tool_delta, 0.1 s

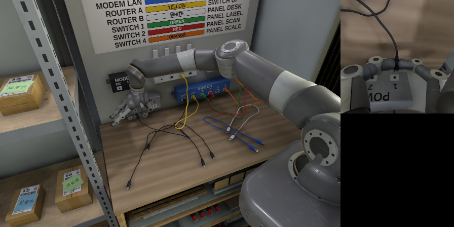R -196 642 855, -16 98 14, -92 -9 -39, 5, tips 0 -16 157, 30 126 156, 0 12 160, -30 120 162. Base. Camera 711, -2 59 81, 100 4 0

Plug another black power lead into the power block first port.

R498500499500500500495t500520488i500500500m500469477r500503497 B500500500
